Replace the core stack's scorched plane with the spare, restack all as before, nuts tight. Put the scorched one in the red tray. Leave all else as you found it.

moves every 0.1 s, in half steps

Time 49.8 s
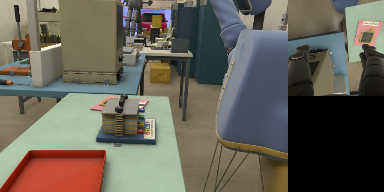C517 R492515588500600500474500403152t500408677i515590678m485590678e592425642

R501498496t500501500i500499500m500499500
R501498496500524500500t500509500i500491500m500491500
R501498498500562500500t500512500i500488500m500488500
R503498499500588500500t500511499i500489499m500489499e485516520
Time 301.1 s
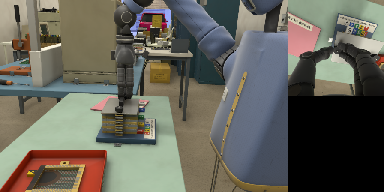C517 R487564470500600500507500400011t500483675i515513676m485520678e515445572

R500500496
Ri500492496m500478491
Rt500517492i500494497
R498500496500506500500t500517493m500479491
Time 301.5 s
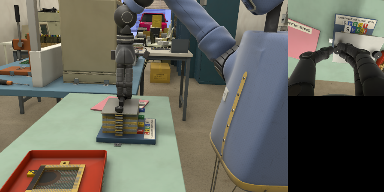C517 R488564469500600500503500400011t500483675i515512676m485520678e515445572

R498500496500530502500
R500500496500550502500
R498500496500540500500t500518493m500476491
hold
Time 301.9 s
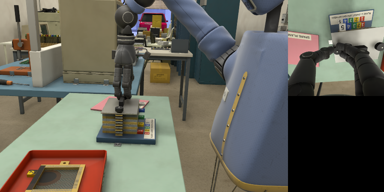C517 R488564469500600500479500402009t500484675i515509675m485522678e514446572

Rt500517493i500499500
Rt500516493m500476491
Rt500511495i500501500m500482494
Rt500504499i500500499m500494499
R496498498t500499500i500501499m500501500
Rt500498500i500502500m500502500
Rt500497500i500504500m500503500
Rt500496500i500505500m500504500
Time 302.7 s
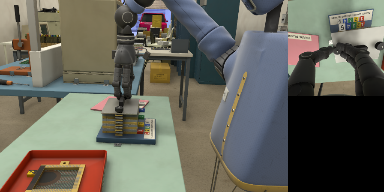C517 R488564469500600500478500402014t500480675i515509675m485524678e514447572

Rt500497500i500506500
Ri500506501
Ri500507502m500503501
R494492495i500507502m500504501
R494486495i500508502e508492497
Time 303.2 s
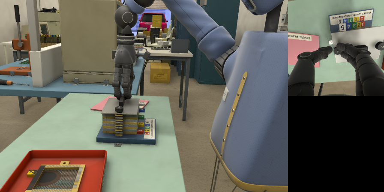C517 R488564469501600500478500402019t500478675i515511674m485527678e514447572

R496486494m500501501
Ri500506502m500497500
Rt500499500i500505501m500496500
Rt500498501i500504502
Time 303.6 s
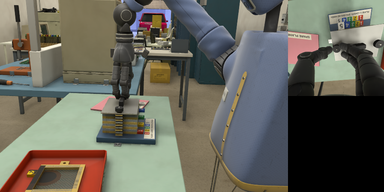C517 R487563469500600500478500403022t500478675i515519676m485526679e515445572

Rt500497501i500504501
Ri500503501
R502496498
R502484498i500502501m500499500
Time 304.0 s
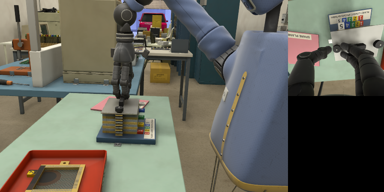C517 R487562469500600500478500402026t500475676i515523677m485525678e515445572

R502470498500496500500t500498501i500503501m500500499
R502460496500470500500m500501500
R503456492500440500500m500501500e526478498
R500460482500416500500t500499500e525472486
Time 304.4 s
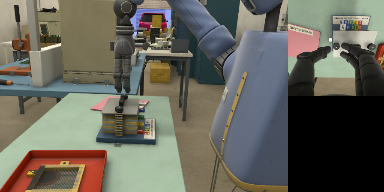C517 R487555468500600500499500400029t500474677i515525678m485525678e519442572

R502468472502404500500e516474475
R501480460502398500500e503478466
R500490452500398500500e496480458
R498496448500398500500e494482454
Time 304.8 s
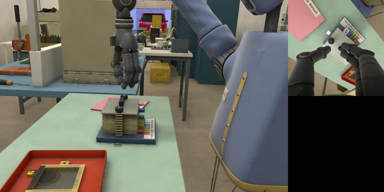C517 R487551461501600500565500424030t500473677i515525678m485525678e521436564

R499498446500398500500e494484452
R499498446500398502500e496484452
R499496444498398502500e498482452
R501498446500398500500e498482450
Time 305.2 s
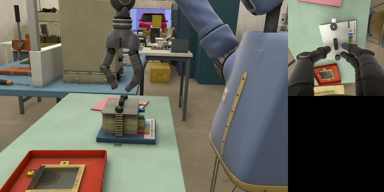C517 R486551450500600500599500487030t500473677i515525678m485525678e520432553

R499498446500398500500e500484448
R499500446500398500500e502486450
R500502450500398500500e502486452
R500510456498398500500e502488458
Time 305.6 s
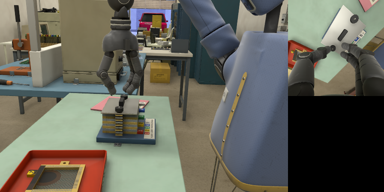C517 R486552439500600501582499557030t500473677i515525678m485525678e521428541

R501520466498400500500e501490464
R502532480500404500500
R501538490500412500500
R502534496500444500500
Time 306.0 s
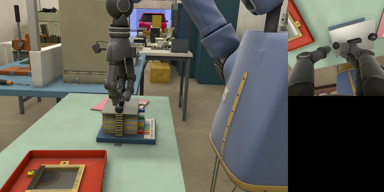C517 R486558435500600501527499596030t500473677i515525678m485525678e521426533

R502524498
R502510498
R502504498
hold
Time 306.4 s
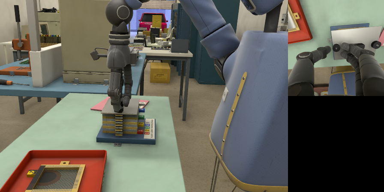C517 R486561435500600501518499598030t500473677i515525678m485525678e519428532

hold
hold
R500506496498500500500t500503499i500498499m500498499
R498514496t500509497i500493498m500493498
R500514496t500505500i500495500m500495500
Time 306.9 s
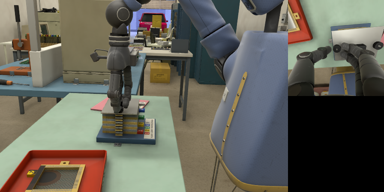C517 R485563434500600499518500598024t500476676i515523677m485523677e517429533

R502504498500500502500t500503501e500500496
Rt500497501i500497501m500502501e504496498
Rt500504499i500497499m500497499
R502500498t500514494i500490496m500490496
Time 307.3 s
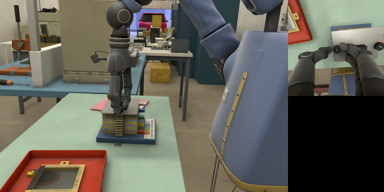C517 R485564434499600500518501598019t500478676i515519678m485521678e518428532

Rt500522491i500484494m500483494
Rt500518492i500486495m500486495
R502498498500504500500i500488495m500486495
R502498498500520500500t500519491i500486494m500484494
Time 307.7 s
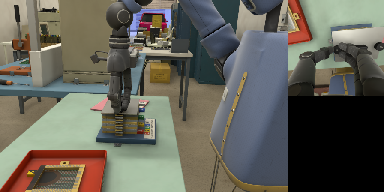C517 R485564434500600499519501598013t500482675i515517677m485518677e518428532

R500498500500544500500t500522490i500484493m500482493
R500498500500572500500t500522489i500483493e483516511
R500498500500592500500t500524488i500482492m500480492
R500498500500602500500t500525488i500481492m500479492e477520514
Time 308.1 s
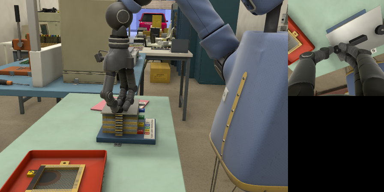C517 R485564434499600499561501580012t500482675i515516677m485518677e514431534

R500498500500604500500
R500498500500604500500e477520512
R502498500500604498500
R502498500498602500500e479520514
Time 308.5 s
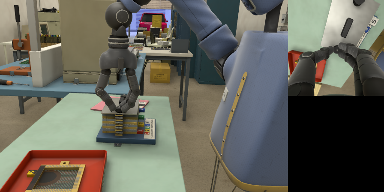C517 R485564435500600500599500517012t500483675i515516677m485518677e510436537

R502498500500600500500t500523489i500482493m500480492
R502498500500600500500e481520510
R502500500500600498500t500522490i500483493m500481492
R504500500500600500500e481520512
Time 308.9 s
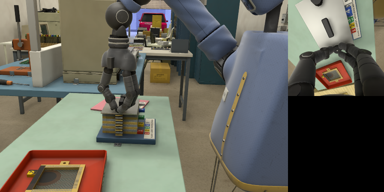C517 R485564436500600499585500448012t500483675i515516677m485518677e506440539

R504500498500600500500t500521490i500484493m500482492
R504498498500600500500t500520491e483518509
R502500498498598500500i500484494m500482493
R502500498498598500500e483520509
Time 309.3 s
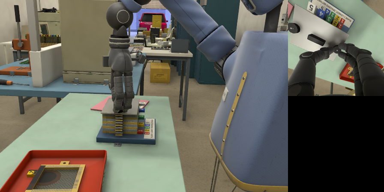C517 R485564436499600499530500405012t500482675i515516677m485518677e502443541

R502500498500600500500
R502500496500600500500e482520506
R502500496498600500500
R502500496498592500500e485520509
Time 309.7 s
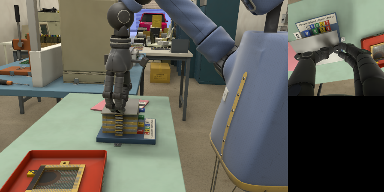C517 R486564436499600500460499408012t500482675i515516677m485518677e499447542

R500500498500574500500t500520491i500486494m500483493
R500500498500550500500t500511496i500492497m500491497
R500498498500524500500t500501500i500499500m500499500
Rt500499500i500501500m500501500
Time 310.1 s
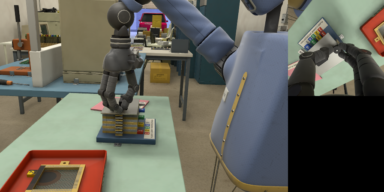C517 R486564435500600499429500430014t500481676i515517677m485518678e497449543

Rt500498500i500503500m500502500
Rt500497499i500504499m500503499
Ri500503500
Ri500503500m500502500
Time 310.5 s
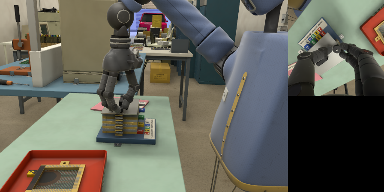C517 R486564436500600500429500430021t500477675i515520677m485522677e497449542

hold
R502496498
R502490496t500501500
R500486496500490500500
R500488496500470500500t500500501i500501500e510490501
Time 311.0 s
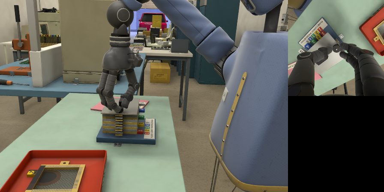C517 R486562435500600499431499428022t500478675i515521677m485522677e498448543

R502494498500446500500t500498501i500502500m500501500e512486499
R502494498500422500500t500497501i500502501
R502494498500406502500m500502501e514484499
R500496500502400502500i500501501
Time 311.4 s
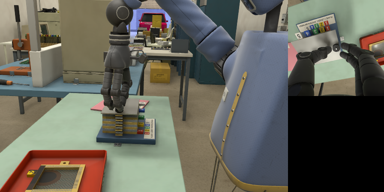C517 R485562435500600499475499403025t500475676i515524678m485523678e501445542

R502498498502400500500e518482494
R500498498500400500500
R500498498500400500500e516484497
R500498498500400502500
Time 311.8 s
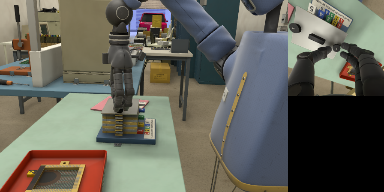C517 R485562436500600499545499411027t500475676i515524678m485524678e504441541

R502498496500400502500e517482491
R502498496502400502500
R502496496502400500500e517482491
R502498498502400500500
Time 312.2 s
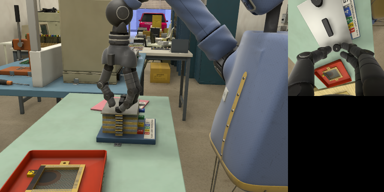C517 R485562435500600500593500463027t500475676i515524678m485524678e508437539

R502498498500400500500e520482494
R502498496500400502500
R502496496500400502500e519482492
R502498496500400500500
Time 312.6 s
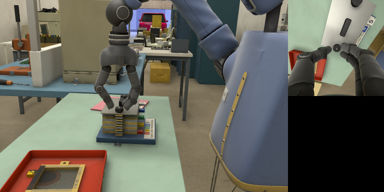C517 R485561435500600500594501534027t500475676i515524678m485524678e513433536

R502498498500400500500e519484490
R502498498500400502500
R504498498500400502500e523480486
R504498496502410500500
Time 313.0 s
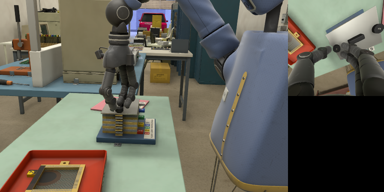C517 R485562435500600499548501588027t500475676i515524678m485524678e517429534

R504498498502428500500
R504498498500454500500
R502498500500480500500
hold
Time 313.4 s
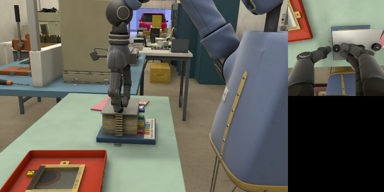C517 R485562435500600500513500599027t500475676i515524678m485524678e519427533

hold
hold
R502508496500500502500t500501500i500498499m500498499
R502516496t500506498i500494498m500494498
R504512496t500504500i500495500m500495500
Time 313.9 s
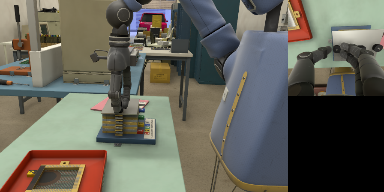C517 R485563434499600500513500599023t500477676i515522677m485522677e518428532

Rt500503501
Rt500497501i500497501m500502501
R502500498t500506498i500495498m500495498
Rt500517492i500487494m500486494
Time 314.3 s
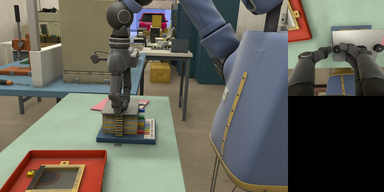C517 R485564434499600500513500599018t500479676i515519678m485521678e518428532

R502500498500504500500t500520491i500485494m500484494
R502498498500522500500t500517493i500487495e496506504
R502498498498546500500t500518493i500487495m500485495
R500498498498572500500e483514511
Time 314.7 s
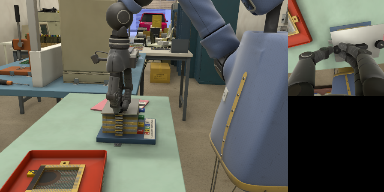C517 R485564434499600499529501596014t500482675i515516677m485519677e517429533

R500498498500592500500t500519492i500485495m500482494
R502498498500600500500t500520491i500484494m500481493e477520512
R502498500498600500500t500518492i500485494
R502498500498600500500t500520490i500484493m500481492e477522516
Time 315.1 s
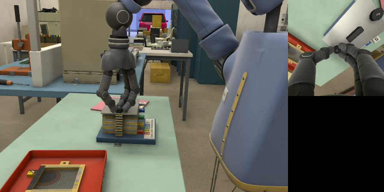C517 R485564435499600499582501557012t500483675i515516677m485518677e513433535

R502500500500602498500t500522489i500483492m500480491
R502500498500598498500t500521490i500484493m500480492e477520510
R502498498500582500500m500481492
R502498498500562500500
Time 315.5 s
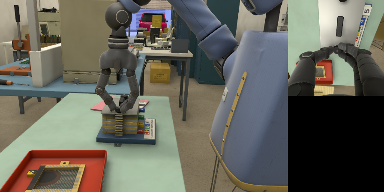C517 R485564435500600500600500493011t500483675i515515676m485518677e509436537

R502498496500534500500
hold
R502498496500502500500
hold
